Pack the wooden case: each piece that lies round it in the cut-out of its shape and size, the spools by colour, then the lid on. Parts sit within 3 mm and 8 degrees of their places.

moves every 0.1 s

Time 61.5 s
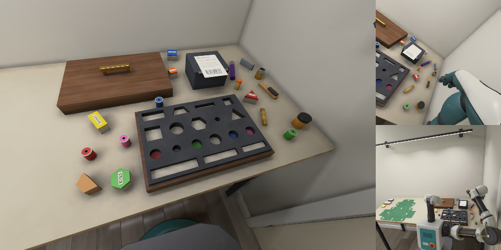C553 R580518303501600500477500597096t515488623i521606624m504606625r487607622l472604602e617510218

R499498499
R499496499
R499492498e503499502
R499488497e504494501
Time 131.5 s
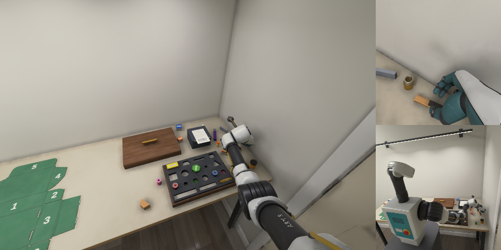C539 R575662409484594530589500545025t515527625i523567625m506567625r490541566l479540559e550612302

hold
hold
hold
R499505499
R499512499501499500500
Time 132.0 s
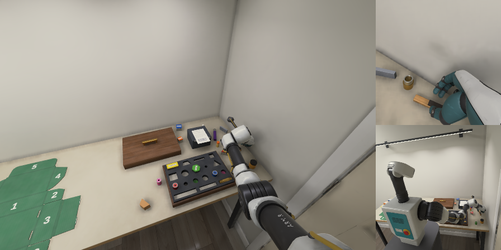C539 R575664409484594530589500546025t515527625i523567625m506567625r490541566l479540559e550612303

R499516498
R499514498
R499508498
hold
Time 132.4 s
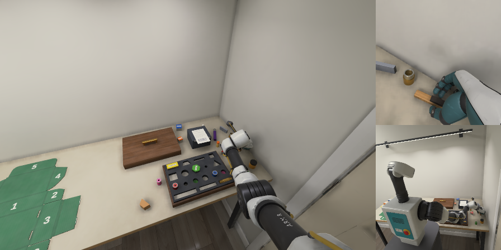C539 R575669409484594530589500546025t515527625i523567625m506567625r490541566l479540559e549612303

R500498499
Rt500506500i500496500m500495500
hold
Rt500506500i500496500m500495500
Rt500505500i500496500m500495500
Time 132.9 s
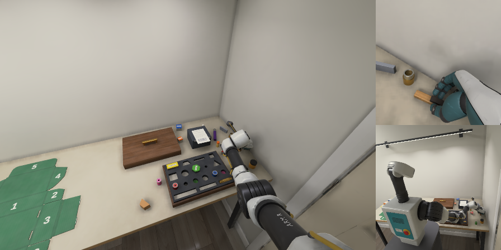C539 R575669409484594530589500546016t515532625i523564625m506563625r490541566l479540559e549612303

Rt500505500i500496500m500495500
Rt500500499i500496500m501500500
Rt500500499i500495500m500501499
Ri500495500
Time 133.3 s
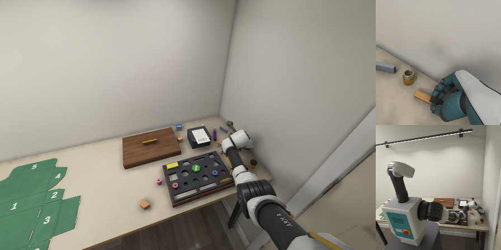C539 R575669409484594531589500546012t515533624i524559626m507561626r490541566l479540559e549612303

Rt500504499i500500499m500497499
Rt501510498i499499499m500495499r500500498l500500499
Rt501515496i499497498m500493498r500500497l500500497
Ri499494498
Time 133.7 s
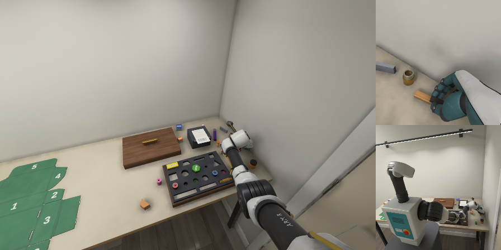C539 R575669409484594531589500546009t515536624i523559625m506560625r490541564l479540558e549612303

Rm499493497r500500497l501500498
Rr500500497l501501498
Rl500500498
Rr500500497l500500498
hold
